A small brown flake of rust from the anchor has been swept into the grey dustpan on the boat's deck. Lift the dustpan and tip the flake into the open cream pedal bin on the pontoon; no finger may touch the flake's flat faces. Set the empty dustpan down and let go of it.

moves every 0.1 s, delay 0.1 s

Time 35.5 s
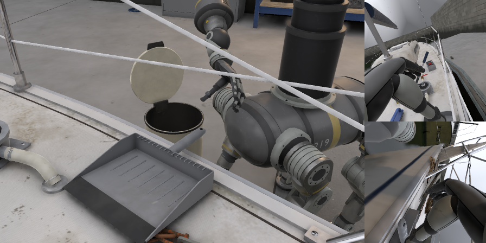C531 R523605450452558434579496439080t512489603i518589604m503589605r490590602l476588586e522535557 L518508392481584551591535476081t513510603i518411604m503411605r489410602l476412586e602526390

hold
hold
hold
hold
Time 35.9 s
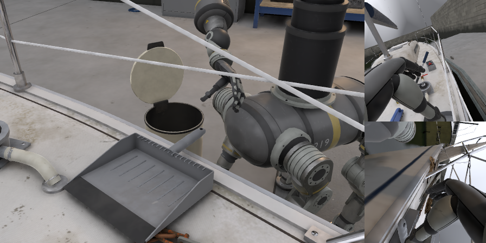C531 R523605450452558434579496439080t512489603i518589604m503589605r490590602l476588586e522535557 L518508392481584551591535476081t513510603i518411604m503411605r489410602l476412586e602526390

done
